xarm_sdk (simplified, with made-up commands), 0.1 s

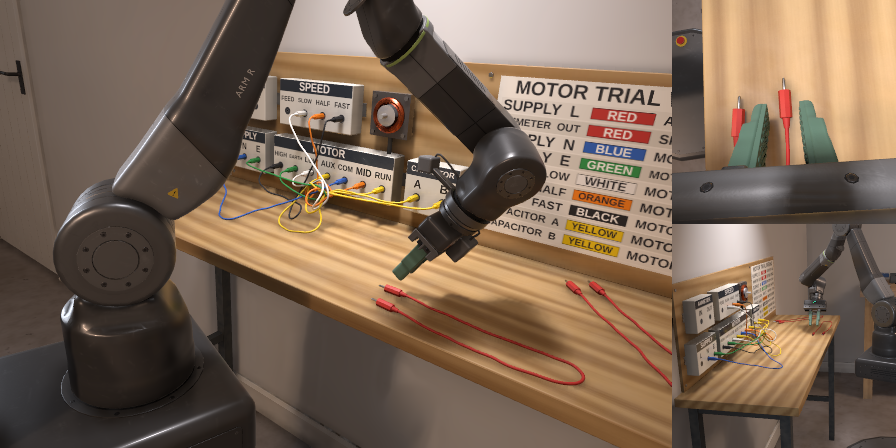R 457 -62 874, -18 55 -82, 95 31 0, 24. Base. Camera -32 -545 1187, 55 76 -34, 82 -57 5
arm.set_servo_cartesian([456.5, -62.3, 874.0, -180.0, -34.9, 107.8])
arm.set_gripper_position(186)
base.move(0.0, 0.0, 0.0)

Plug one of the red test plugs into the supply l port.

arm.set_servo_cartesian([455.9, -60.7, 869.3, -180.0, -34.9, 107.8])
base.move(-0.1, 0.0, 0.0)
